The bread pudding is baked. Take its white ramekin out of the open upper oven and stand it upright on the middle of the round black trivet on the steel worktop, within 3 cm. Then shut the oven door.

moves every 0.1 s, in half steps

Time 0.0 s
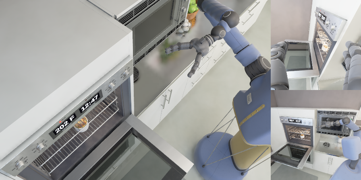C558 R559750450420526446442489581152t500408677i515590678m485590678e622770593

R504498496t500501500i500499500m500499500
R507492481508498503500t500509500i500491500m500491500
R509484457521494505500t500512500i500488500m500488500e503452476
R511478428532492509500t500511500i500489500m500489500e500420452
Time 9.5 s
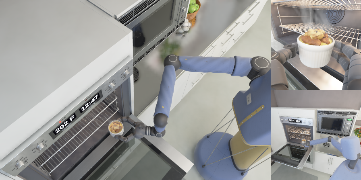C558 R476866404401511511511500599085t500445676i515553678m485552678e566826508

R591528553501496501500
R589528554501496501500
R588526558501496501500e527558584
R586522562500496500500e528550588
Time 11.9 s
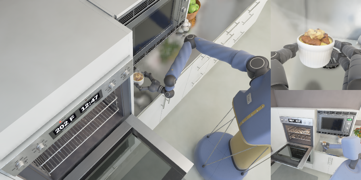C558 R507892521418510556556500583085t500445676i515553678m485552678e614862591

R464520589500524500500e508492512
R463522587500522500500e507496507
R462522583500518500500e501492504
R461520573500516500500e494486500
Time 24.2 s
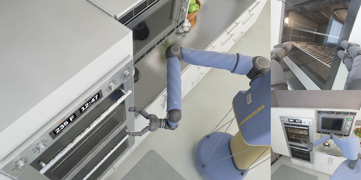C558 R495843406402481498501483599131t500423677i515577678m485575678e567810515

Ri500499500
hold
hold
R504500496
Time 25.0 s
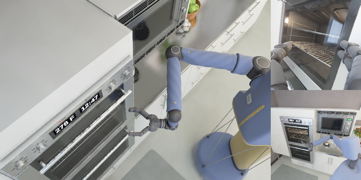C558 R495844406402481498501483599130t500423677i515575678m485575678e567810514

R519500464t500485500i500511501m500512501
R525500450m500510501
R527500443i500508500m500508500
R530500441
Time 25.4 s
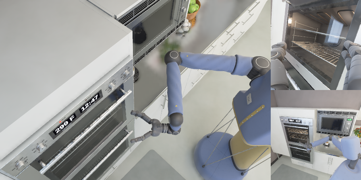C558 R499844396402481498502483599152t500408677i515588679m485588679e566819509

R528500445
R525500453
R520498466
R512498481
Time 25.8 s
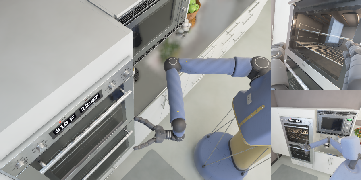C558 R504845387402481498502483599152t500408677i515591678m485591678e565827502

hold
hold
hold
hold
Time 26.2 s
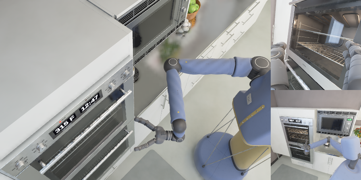C558 R504845386402481498501483599152t500408677i515591678m485591678e565827501

hold
R503498497
hold
hold
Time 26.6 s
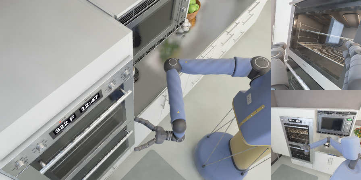C558 R504845386402481498501483599152t500408677i515591678m485591678e565827501

hold
hold
hold
hold
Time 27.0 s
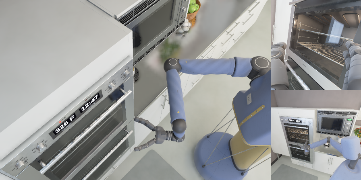C558 R504845386402481498501483599152t500408677i515591678m485591678e565827501

hold
hold
hold
hold
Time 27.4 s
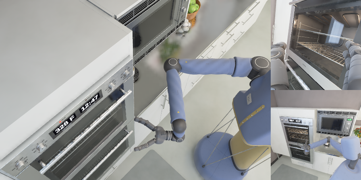C558 R504845386402481498501483599152t500408677i515591678m485591678e565827501

done
